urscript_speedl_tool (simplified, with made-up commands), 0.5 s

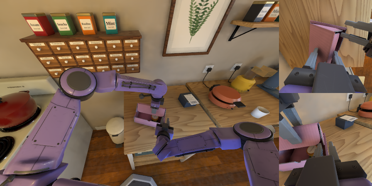R 169 552 321, 30 30 90, 95 -5 -30, 24. L 102 513 387, 3 99 12, -25 13 -96, 49. Base. Camera 664, 0 69 72, 100 0 0

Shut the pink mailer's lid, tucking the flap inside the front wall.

right: speedl(in_tool([0.013, 0.154, 0.021, -0.09, 0.06, -1.21]), a=5)
right: rq_move(173)
left: speedl(in_tool([0.002, 0.054, 0.059, 0.50, 0.00, 0.01]), a=5)
left: rq_move(129)
set_base([0.000, 0.000, 0.000])
